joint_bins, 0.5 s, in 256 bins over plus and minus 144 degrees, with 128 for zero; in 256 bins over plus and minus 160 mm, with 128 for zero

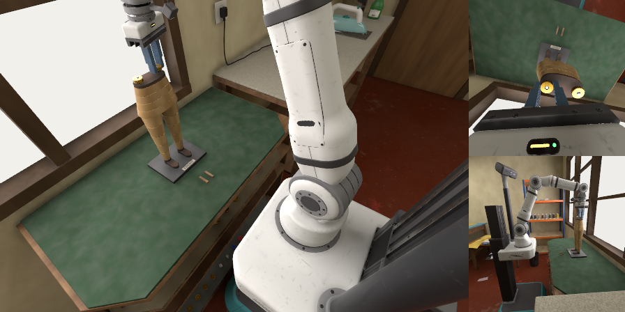R joints 5 18 86 0 75 -23, 589 -47 1139, 0 0 -100, -31 95 0, 25. Torso joints 481. Base. Camera 48 319 1443, 40 -53 -75, -81 -58 -2

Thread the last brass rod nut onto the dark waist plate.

128 128 128 128 128 182 41 128 128 128 128
